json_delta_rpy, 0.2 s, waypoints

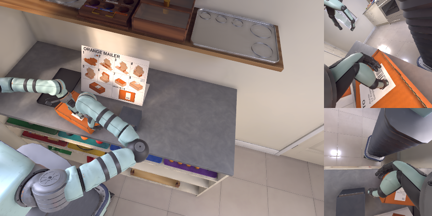R 384 -143 1065, 55 -33 -77, -65 41 -64, 40, tips 12 13 104, 17 66 105, 4 66 105. L 402 68 945, 0 0 -100, 4 100 0, 36, tips 13 -14 104, 18 -63 105, 4 -63 105. Base. Camera 62 -539 1967, 51 17 -84, 45 -89 9

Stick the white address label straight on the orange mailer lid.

{"right": {"position": {"x": 0.6, "y": 0.1, "z": -0.4}, "grip": 0.49, "thumb": {"thumb_x": 0.1, "thumb_y": -0.2, "thumb_z": 0.0}, "index": {"index_x": 0.0, "index_y": 0.1, "index_z": 0.0}, "middle": {"middle_x": 0.2, "middle_y": 0.4, "middle_z": -0.2}}, "left": {"position": {"x": 0.6, "y": 0.4, "z": -3.8}, "rotation": {"roll": 0.0, "pitch": 0.1, "yaw": 0.0}, "thumb": {"thumb_x": 0.3, "thumb_y": -0.8, "thumb_z": 0.0}, "index": {"index_x": -1.0, "index_y": -1.0, "index_z": 0.0}, "middle": {"middle_x": 0.0, "middle_y": -2.0, "middle_z": 1.0}}, "base": {"forward": 0.1, "left": 0.0, "turn_left": 0.0}}
